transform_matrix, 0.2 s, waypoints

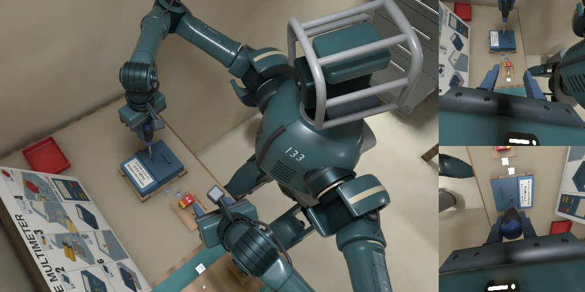R 407 -192 220, 0 1 -100, 92 39 0, 33. L 347 91 297, 1 -71 -71, -100 0 -1, 52. Base. Camera 496 311 970, -29 -44 -85, -91 41 10
right matrix: -0.391 0.920 -0.003 0.407 0.920 0.391 0.010 -0.192 0.011 0.001 -1.000 0.220; gripper: 0.033
left matrix: -0.002 -1.000 0.006 0.347 -0.708 -0.003 -0.707 0.091 0.707 -0.005 -0.708 0.297; gripper: 0.052
base: 0.000 0.000 0.000

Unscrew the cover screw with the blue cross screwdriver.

right matrix: 0.114 0.993 -0.011 0.408 0.993 -0.114 0.013 -0.192 0.011 -0.012 -1.000 0.220; gripper: 0.000
left matrix: -0.002 -1.000 0.006 0.347 -0.708 -0.003 -0.706 0.091 0.706 -0.005 -0.708 0.297
